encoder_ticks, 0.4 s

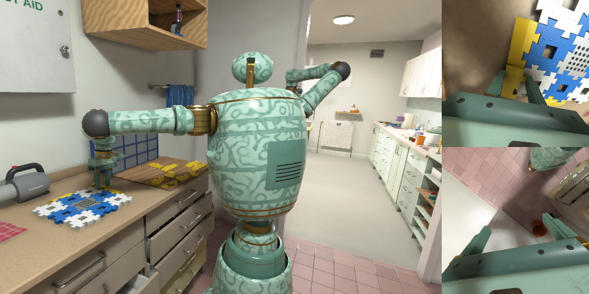R joints 35 137 -19 114 164 -99 34, 326 -467 328, 0 0 -100, 0 100 0, 110. L joints 99 85 -106 97 110 -92 79, 405 543 25, -9 10 -99, -61 78 13, 44. Torso joints 235. Base. Camera -662 593 445, 83 -50 -24, -51 -86 4
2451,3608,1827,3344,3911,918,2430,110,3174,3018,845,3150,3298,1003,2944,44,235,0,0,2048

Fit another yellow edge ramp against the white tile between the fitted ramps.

2451,3607,1827,3344,3911,918,2430,110,3172,3019,844,3151,3295,1008,2943,37,235,0,0,2048
